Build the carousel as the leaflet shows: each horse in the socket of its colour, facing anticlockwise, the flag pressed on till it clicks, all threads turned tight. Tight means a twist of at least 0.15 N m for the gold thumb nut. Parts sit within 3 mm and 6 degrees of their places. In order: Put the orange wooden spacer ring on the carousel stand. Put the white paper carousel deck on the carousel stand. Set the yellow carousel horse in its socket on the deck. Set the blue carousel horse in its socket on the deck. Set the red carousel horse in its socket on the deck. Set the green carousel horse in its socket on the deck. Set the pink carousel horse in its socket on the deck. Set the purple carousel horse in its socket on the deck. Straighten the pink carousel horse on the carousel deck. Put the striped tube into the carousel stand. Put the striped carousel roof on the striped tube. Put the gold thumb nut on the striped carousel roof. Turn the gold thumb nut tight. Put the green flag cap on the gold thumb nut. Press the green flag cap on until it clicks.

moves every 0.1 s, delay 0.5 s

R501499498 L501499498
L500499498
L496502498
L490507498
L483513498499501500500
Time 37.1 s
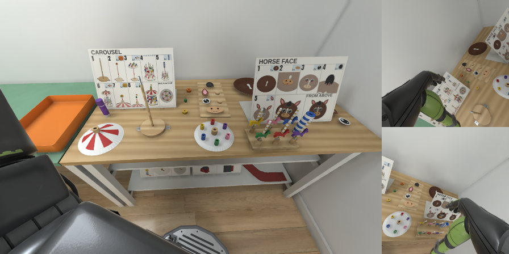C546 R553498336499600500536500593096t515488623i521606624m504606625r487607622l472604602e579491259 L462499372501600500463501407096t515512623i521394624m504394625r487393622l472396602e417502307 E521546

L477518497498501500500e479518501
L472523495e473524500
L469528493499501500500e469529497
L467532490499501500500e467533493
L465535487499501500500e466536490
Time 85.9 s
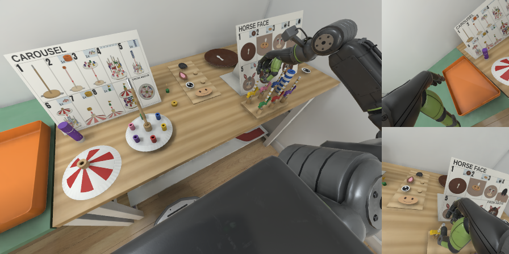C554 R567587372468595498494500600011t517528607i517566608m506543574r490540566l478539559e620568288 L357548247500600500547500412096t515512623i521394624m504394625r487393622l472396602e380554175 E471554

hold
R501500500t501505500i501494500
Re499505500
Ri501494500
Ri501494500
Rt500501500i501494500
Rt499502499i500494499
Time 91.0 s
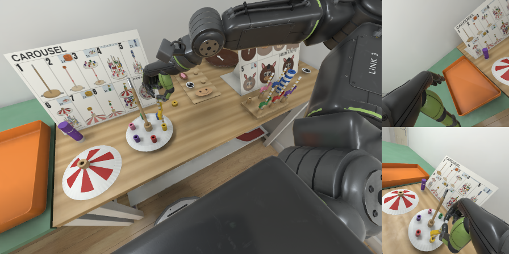C554 R474576331478595479416493555000t517535606i519553608m506545562r490543556l478542551e581527333 L357548247500600500547500412096t515512623i521394624m504394625r487393622l472396602e380554175 E471554

hold
R503499500
Rt502504499
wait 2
R501502501500499500500
R501505501500498500500
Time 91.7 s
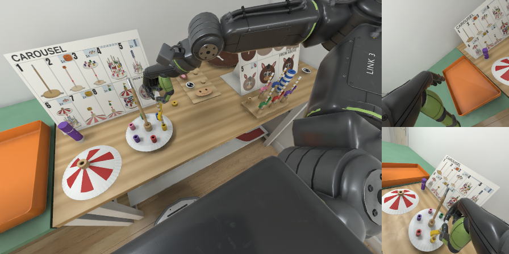C554 R474576331478595479417493555000t517535606i519553608m506545562r490543556l478542551e581527332 L357548247500600500547500412096t515512623i521394624m504394625r487393622l472396602e380554175 E471554

R501507500499498500500
R501508500
R501510500
R501512500
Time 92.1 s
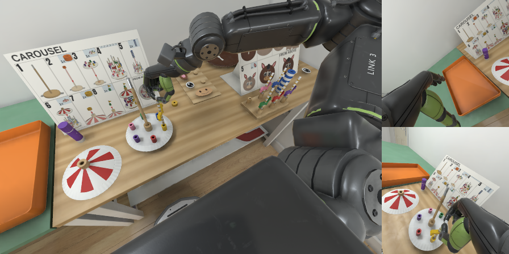C554 R474576331478595479416493554000t518535606i519553608m506545562r490543556l478542551e581527333 L357548247500600500547500412096t515512623i521394624m504394625r487393622l472396602e380554175 E471554

R501512499
R501510500e499500501
hold
R501501500
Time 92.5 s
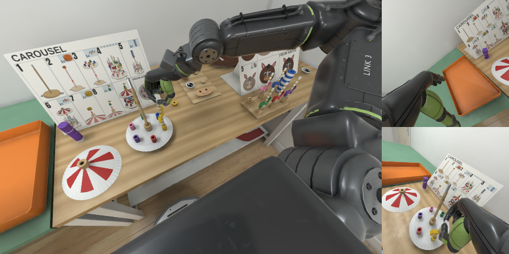C554 R474580331479595478415494553000t518535606i519553608m506545562r490543556l478542551e581529333 L357548247500600500547500412096t515512623i521394624m504394625r487393622l472396602e380554175 E471554

hold
hold
hold
R501499501500498500500
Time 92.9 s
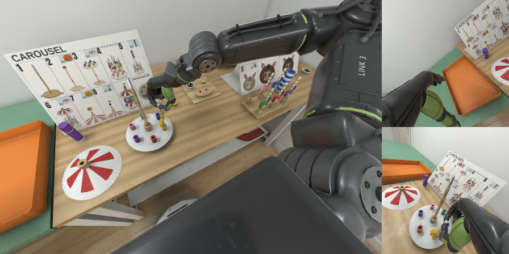C554 R474585331479595478415494553000t519535606i519553608m506545562r490543556l478542551e581530334 L357548247500600500547500412096t515512623i521394624m504394625r487393622l472396602e380554175 E471554

R500499501500496500500
R500499500500495500500
R501499500500495500500
hold
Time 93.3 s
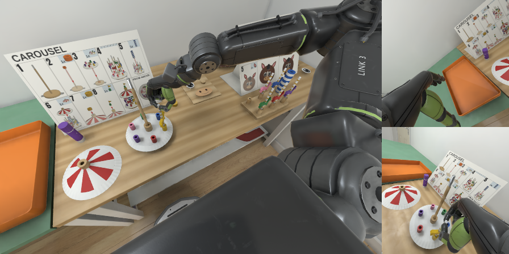C554 R474585331479595478415494553000t519535606i519553608m506545562r490543556l478542551e581530334 L357548247500600500547500412096t515512623i521394624m504394625r487393622l472396602e380554175 E471554

Rt499504498
hold
hold
hold
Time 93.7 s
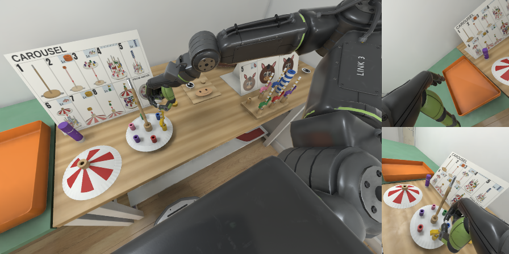C554 R474584331481595476412494546000t519535606i519553608m506545562r490543556l478542551e580530334 L357548247500600500547500412096t515512623i521394624m504394625r487393622l472396602e380554175 E471554

Rt501502499i501497498
Rt501500500i500499500
Rt500498500i500502500
Rt499496500i499504500
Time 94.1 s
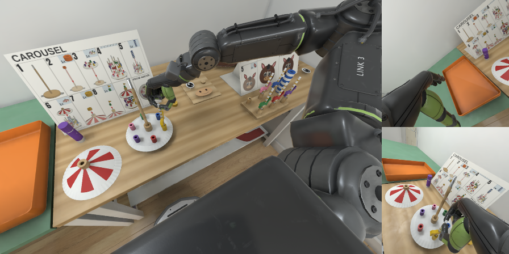C554 R474584331481595476412494546000t517535606i519553608m506545562r490543556l478542551e581531334 L357548247500600500547500412096t515512623i521394624m504394625r487393622l472396602e380554175 E471554

Rt499491499i498512499m500500502r500499502l500499501
Rt500492501m500499506r500500504l501498505
Rt500498500r500499504l500499503
Rt500502500i500501500m500500506l501498503
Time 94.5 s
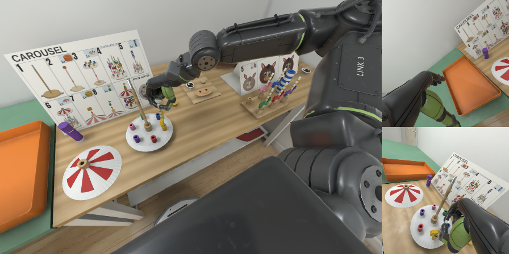C554 R474584331481595476412494546001t518534606i519554609m506545562r490543556l478542551e581531334 L357548247500600500547500412096t515512623i521394624m504394625r487393622l472396602e380554175 E471554

Rm500500506r500497504l501498503
Rt500501500m500499505r500498504
Rm500500502r500498503
Rm500500501r500500502l500500502
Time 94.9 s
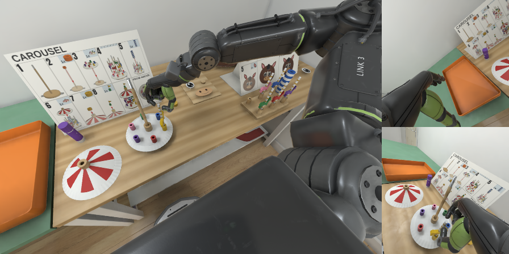C554 R474584331481595476412494546015t517526607i517566608m506544567r490543560l478540555e581531334 L357548247500600500547500412096t515512623i521394624m504394625r487393622l472396602e380554175 E471554

R501494500m500500501r500500502
R501485500
R510481505500502500500l500501501
R526485512500506500500
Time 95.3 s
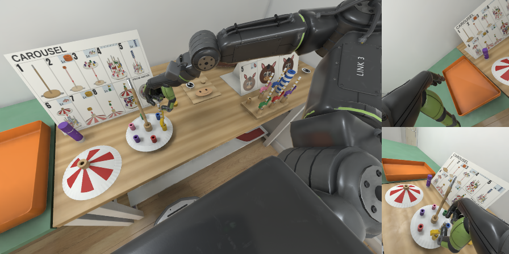C554 R474584331481595476412494546012t517528606i518566608m506544573r490540564l479538558e581531334 L357548247500600500547500412096t515512623i521394624m504394625r487393622l472396602e380554175 E471554

R541491518499509500500
R549496522499511500500
R551499523499511500500
R550500523499511499500
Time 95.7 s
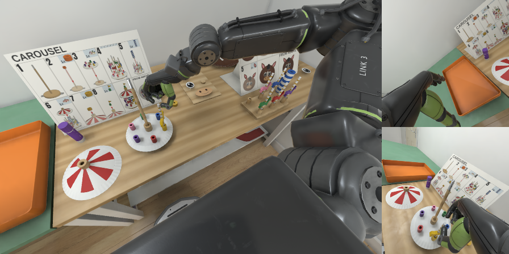C554 R475580332480595477412494547012t517528606i518566608m506544574r490540566l479539559e583530333 L357548247500600500547500412096t515512623i521394624m504394625r487393622l472396602e380554175 E471554

R550500523500511499500
R550500523500511499500
R550500523499511499500
R550500523499511499500
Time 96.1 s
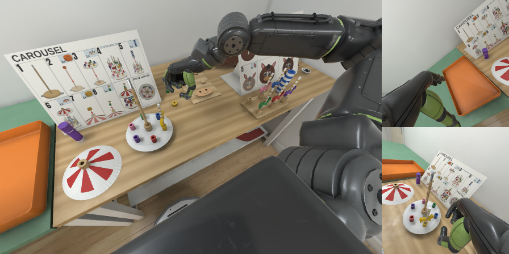C554 R494577341476595479420494560012t517528606i518566608m506544574r490540566l478539560e600538323 L357548247500600500547500412096t515512623i521394624m504394625r487393622l472396602e380554175 E471554

R550500524499512499500
R549500523499512499500e511521478
R549500523499511499500e508519482
R549500523499511499500e507517483
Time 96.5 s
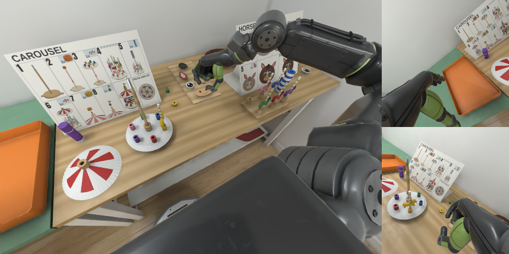C554 R515578351474595482432495573012t517528606i518566608m506544574r490540566l478539560e612549310 L357548247500600500547500412096t515512623i521394624m504394625r487393622l472396602e380554175 E471554

R549500523500511499500e505511486
R549500523500512499500e504510488
R549500523499512499500e502507493
R549499524499511500500e501506495
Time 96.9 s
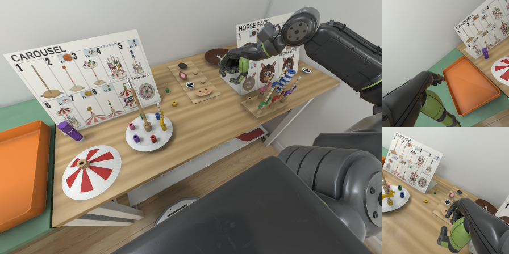C554 R539577362471595486447496585012t517528606i518566608m506544574r490540566l478539560e617558300 L357547247500600500547500412096t515512623i521394624m504394625r487393622l472396602e380554175 E471554

R549500523499511499500
R548500523500511499500
R548500523500512499500
R548499523499512499500
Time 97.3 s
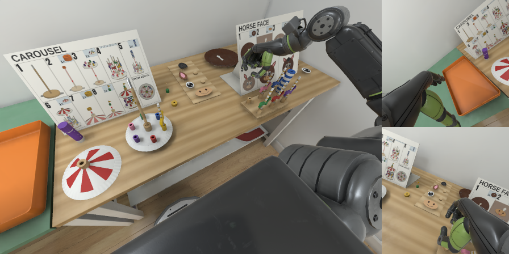C554 R558578371469595490461497592012t517528606i518566608m506544574r490540566l478539560e619562295 L357547247500600500547500412096t515512623i521394624m504394625r487393622l472396602e380554175 E471554

R546499522499511499500
R543499520500511499500e497497509
R533504516500509499500e498498506
R518511510e499501501
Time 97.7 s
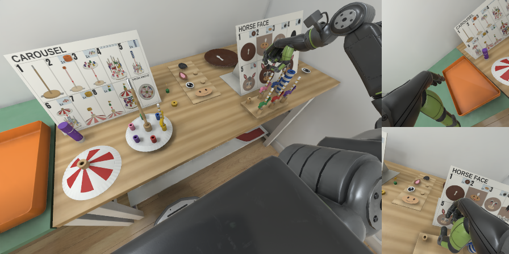C554 R580578381468595494477498597012t517528606i518566608m506544574r490540566l478539560e619563294 L357548247500600500547500412096t515512623i521394624m504394625r487393622l472396602e380554175 E471554

R507512504e500503498
R501505501e501500498
Re501499498
R499499500
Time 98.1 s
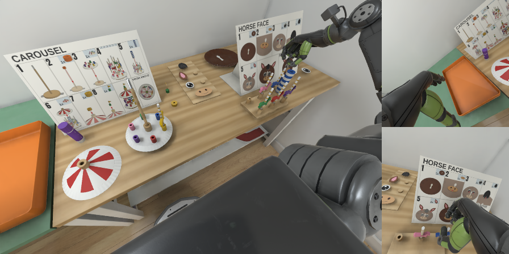C554 R599579390468595498493500600012t517528606i518566608m506544574r490540566l478539560e618561297 L357547247500600500547500412096t515512623i521394624m504394625r487393622l472396602e380554175 E471554

hold
hold
hold
hold
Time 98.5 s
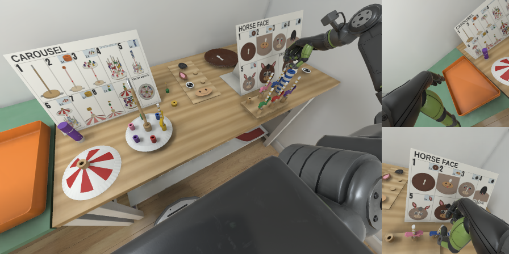C554 R600582390468595498493499600012t517528606i518566608m506544574r490540566l478539560e618561297 L357547247500600500547500412096t515512623i521394624m504394625r487393622l472396602e380554175 E471554

hold
R497499500
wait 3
R499508500
R499516499499501501500
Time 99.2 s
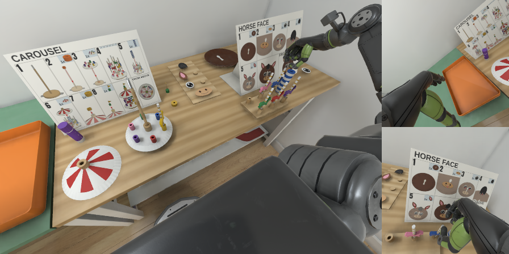C554 R599582390468595499493499600012t517528606i518566608m506544574r490540566l478539560e618561296 L357547247500600500547500412096t515512623i521394624m504394625r487393622l472396602e380554175 E471554

R500518499
R500515500
R499509500
hold
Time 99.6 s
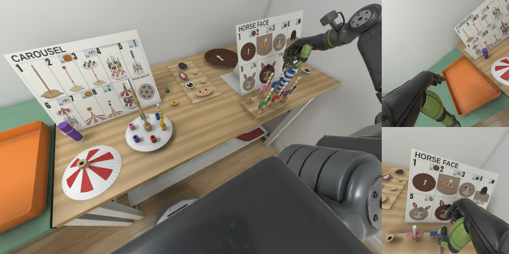C554 R599583390468595499493499600012t517528606i518566608m506544574r490540566l478539560e618561296 L357547247500600500547500412096t515512623i521394624m504394625r487393622l472396602e380554175 E471554

hold
hold
hold
R501500500t500505500i500495500
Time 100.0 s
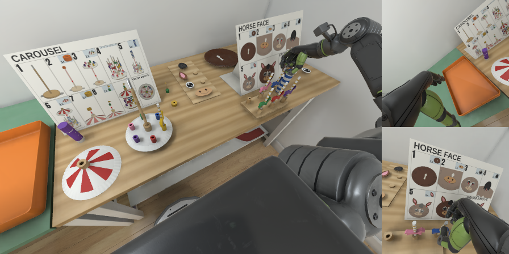C554 R599590390467595498494500600012t517528606i518566608m506544574r490540566l478539560e619562294 L357547247500600500547500412096t515512623i521394624m504394625r487393622l472396602e379554175 E471554

hold
R501499500i500495500
Ri500495500
Rt500501500i501495500
Rt500502500i501495500
Rt500503500i501495500
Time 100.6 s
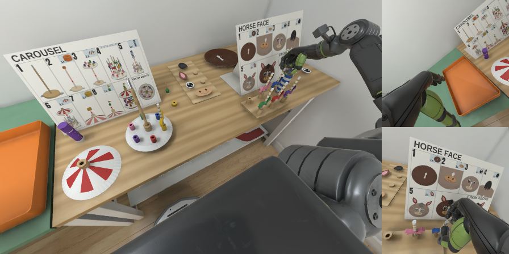C554 R599590390467595498494500600006t517532606i518562608m506544574r490540566l478539560e619562294 L357547247500600500547500412096t515512623i521394624m504394625r487393622l472396602e380554175 E471554

Rt500503500i500495500
Rt500500499i500499499
Rt501502498i501497497m500500498r500501498l500500498
Rt501504497i501496496m500500497r500500497l501500497
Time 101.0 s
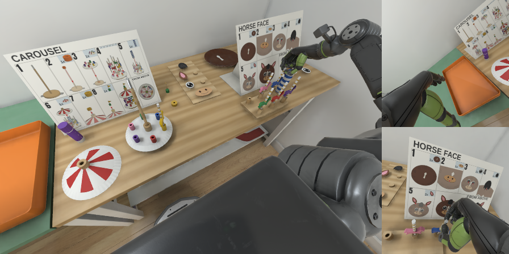C554 R600590390467595498494500600001t517534606i519556608m506544574r490540566l478539560e619562294 L357547247500600500547500412096t515512623i521394624m504394625r487393622l472396602e380554175 E471554

Rm500500497r500500497
Rt500505498i500496498m500500497r500500497l501501497
Rm500500497r500500497
Rt501504499i501496499m500500497r500500497l500500498
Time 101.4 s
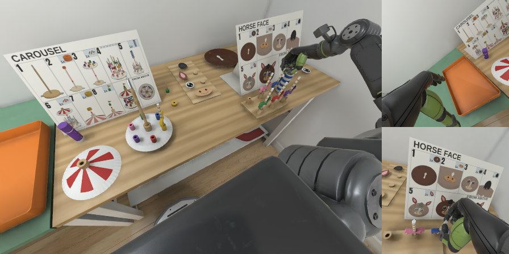C554 R600590390467595498494500600000t517534606i519554608m506544574r490540565l478539559e619562294 L357547247500600500547500412096t515512623i521394624m504394625r487393622l472396602e380554175 E471554

R499498500t500502499i500497499m500500497r500501497l500500498
R499491500r500501499
R499482500r500501500
R499478501m500500501l500500501
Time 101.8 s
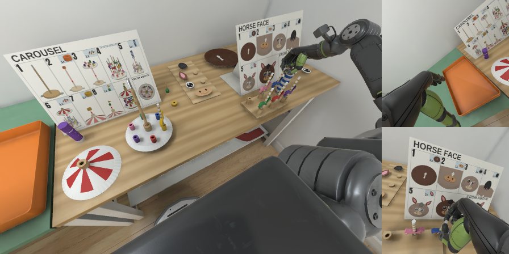C554 R600590390467595498494500600000t517535606i519554608m506544569r490540561l479540555e619562294 L357547247500600500547500412096t515512623i521394624m504394625r487393622l472396602e380554175 E471554

R499480501
R499488500
R500495500
hold
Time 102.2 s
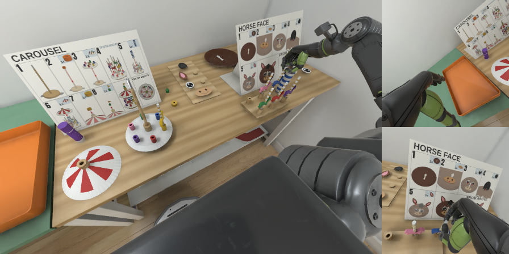C554 R600586390467595498494500600000t517535606i519554608m507544567r490541559l479540554e619562295 L357547247500600500547500412096t515512623i521394624m504394625r487393622l472396602e379554175 E471554

hold
hold
R496491501500497500500
R491482502500492500500
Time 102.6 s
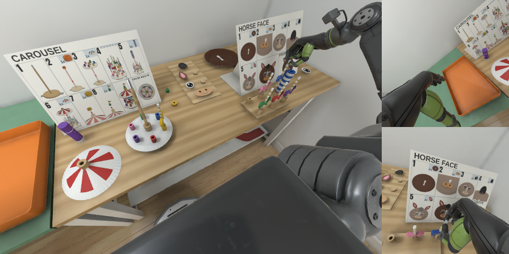C554 R600581390468595498494500600000t517535606i519554608m507544568r490541560l478540554e618560296 L357547247500600500547500412096t515512623i521394624m504394625r487393622l472396602e380554175 E471554

R478480505501486500500
R465483507501481500500
R454489507500478500500t501502499i501497498
R448495506500478500500m500500499l500500499
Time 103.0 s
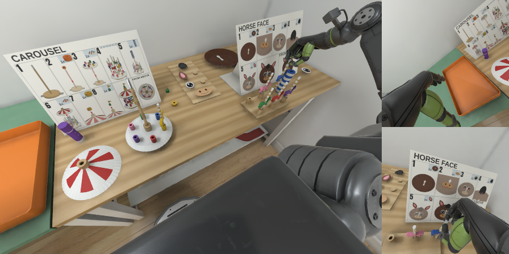C554 R599578390467594497490500600000t517535606i519554608m507544568r490541560l478540554e618560297 L357547247500600500547500412096t515512623i521394624m504394625r487393622l472396602e379554175 E471554

R447499500500478500500
R448500491500478501500t500503499i500496498r499501499
R451499481500478501500m500501499l501501499
R455499473501479501500t501504499m500501498r500501498
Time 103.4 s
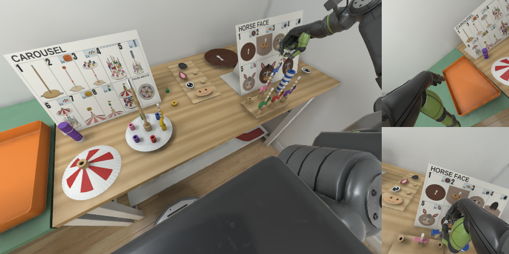C554 R586573392469595490466499594000t517535606i519554608m507544568r490541560l478540554e615553305 L357547247500600500547500412096t515512623i521394624m504394625r487393622l472396602e380554175 E471554

R458499467500480501500i501495498m500501498r500501498l500501498
R459499465500481501500t501505498m500500498r500501498
R457499468500481501500i501495497m500500498
R455499472500481501500e493490508 Le499500500
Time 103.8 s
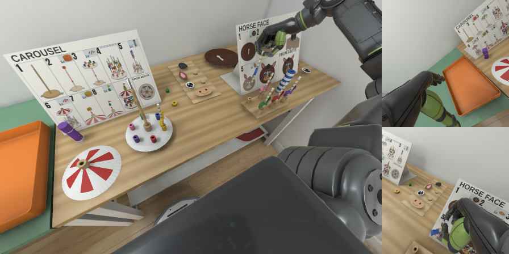C554 R564572388474595481437499578000t517535606i519554608m507544566r490542559l478540553e611548311 L357547247500600500547500412096t515512623i521394624m504394625r487393622l472396602e380554175 E471554

R452499476499479501500e487485515
R451499480500478501500e481480520
R449500482500478501500e475483525
R448499482500479501500e471483526
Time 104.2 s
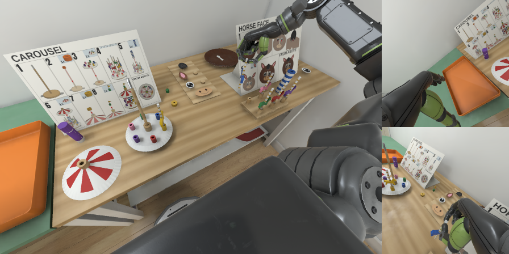C554 R546572374480595475417497556000t518535606i519554608m507545564r490543557l478541551e610548312 L357547247500600500547500412096t515512623i521394624m504394625r487393622l472396602e380554175 E471554

R448500482499480501500e467483526
R449499483500480501500e464485525
R449499483500480501500e460488525
R449500482499481501500e456489524
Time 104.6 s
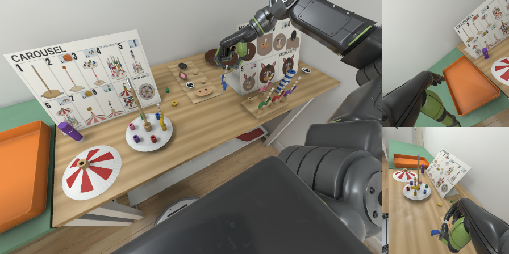C554 R525572364489595470404497527000t518535606i519554608m507545563r490543557l478541551e603541320 L357548247500600500547500412096t515512623i521394624m504394625r487393622l472396602e380555175 E471554

R449500482499481501500e453490521
R449499482500480501500
R450499481500480501500
R452499482500481501500e445508515
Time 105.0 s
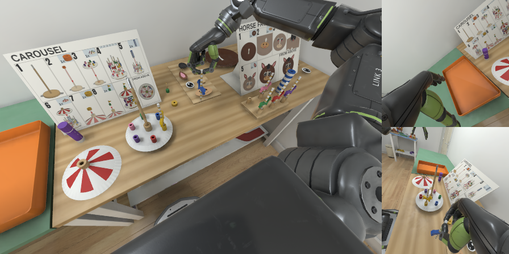C554 R503572357498595467400497497000t518535606i519554608m507545563r490543557l478541551e587534331 L357547247500600500547500412096t515512623i521394624m504394625r487393622l472396602e380554175 E471554

R461500485500484501500e454511510
R472502489500488501500e465512506
R485506494500494501500
R494510497
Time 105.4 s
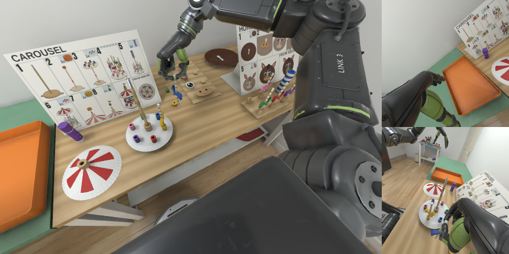C554 R478572348508594468407496464000t518535606i519554608m507545563r490543557l478541551e564531340 L357548247500600500547500412096t515512623i521394624m504394625r487393622l472396602e380555175 E471554

R500507499
R501502500
hold
hold
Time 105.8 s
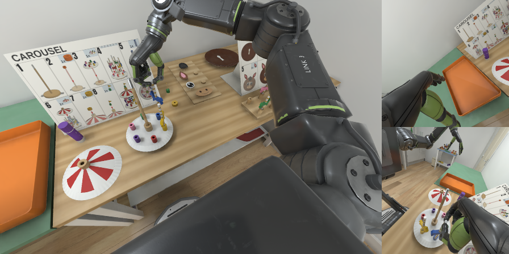C554 R468574344512594469413495450000t518535606i519554608m507545563r490543557l478541551e549536343 L357548247500600500548500412096t515512623i521394624m504394625r487393622l472396602e380555175 E471554

hold
hold
hold
hold
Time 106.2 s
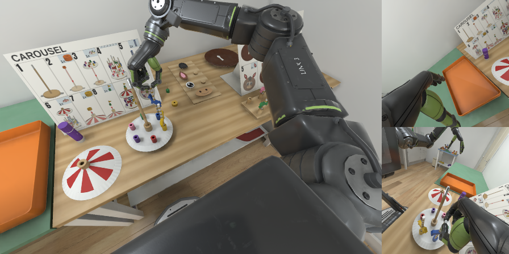C554 R467576344512594469413495451000t518535606i519554608m507545563r490543557l478541551e548537344 L357548247500600500547500412096t515512623i521394624m504394625r487393622l472396602e380554175 E471554

R503499499
R504499499
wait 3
R500499499500497501500
R499499499499495501500
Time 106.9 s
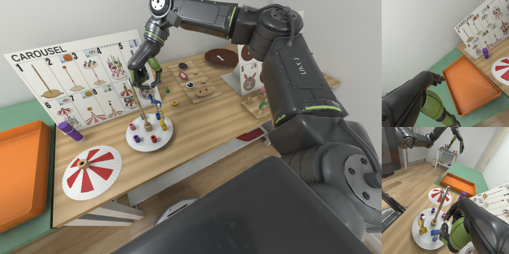C554 R468576344512594469413495451000t518535606i519554608m507545563r490543557l478541551e549537344 L357548247500600500547500412096t515512623i521394624m504394625r487393622l472396602e380555175 E471554

R499501500499496501500
R500503500
Rt500504498i501495497r500500499
hold
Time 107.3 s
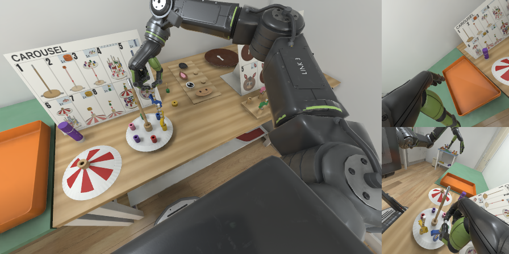C554 R468576344512594469415494448000t518535606i519554608m507545563r490543557l478541551e548537344 L357548247500600500547500412096t515512623i521394624m504394625r487393622l472396602e380555175 E471554

hold
hold
hold
R501503500500500501500
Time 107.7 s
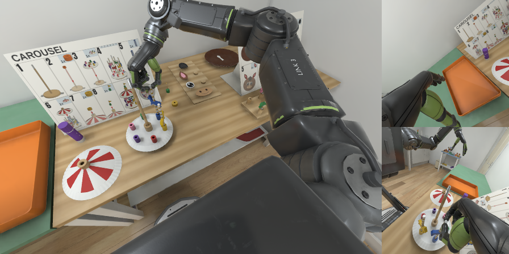C554 R467577344513594469416493446000t518535606i519554608m507545563r490543556l478541551e547538344 L357548247500600500547500412096t515512623i521394624m504394625r487393622l472396602e380555175 E471554

R500506500500501501500
R501510500
R501512500
R501512499
R501510499
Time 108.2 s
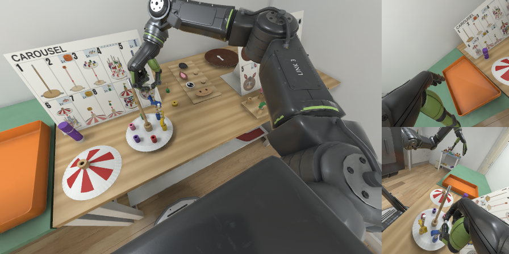C554 R467577344512594469416493446000t517535606i519554608m507545563r490543556l478541551e547539344 L357548247500600500547500412096t515512623i521394624m504394625r487393622l472396602e380555175 E471554

R502506500
hold
R501499500
hold
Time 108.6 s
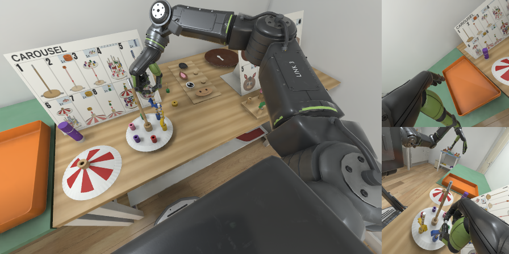C554 R467582344512594469415493447000t517535606i519554608m507545563r490543556l478541551e547541344 L357548247500600500547500412096t515512623i521394624m504394625r487393622l472396602e380555175 E471554

hold
Rt500502499i501497498
Rt500499500i500499500
Rt500498500i500502500
